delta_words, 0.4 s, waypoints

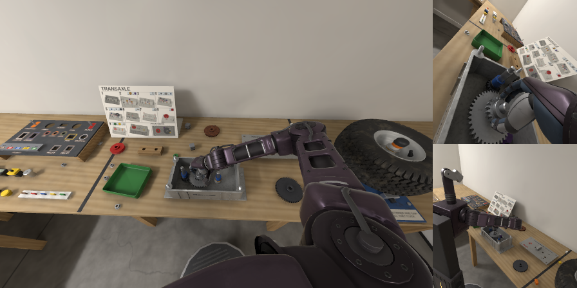R -77 580 314, 0 100 0, -85 0 53, 41, tips 13 12 104, 20 66 105, 5 66 105, -9 34 52, -19 34 46. Base. Head -20 50. Camera 671, 0 77 64, 100 0 0

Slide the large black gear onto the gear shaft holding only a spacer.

R up 59t500500500i500501500m500500500r500500502l501499503 B500500500
